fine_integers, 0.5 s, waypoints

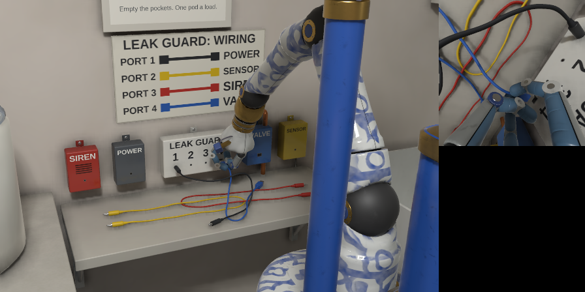R 560 111 65, 30 18 -94, 94 9 32, 13, tips 0 28 102, 8 1 128, -7 0 128. Camera -657 500 613, 90 -27 -35, -29 -96 1
56015,11088,6514,19866,22293,5163,1302,0,2831,10234,810,59,12797,-709,25,12780

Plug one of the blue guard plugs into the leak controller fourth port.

57047,10937,6496,19859,22354,5191,1487,0,2835,10205,-862,-16,11513,938,-42,11516
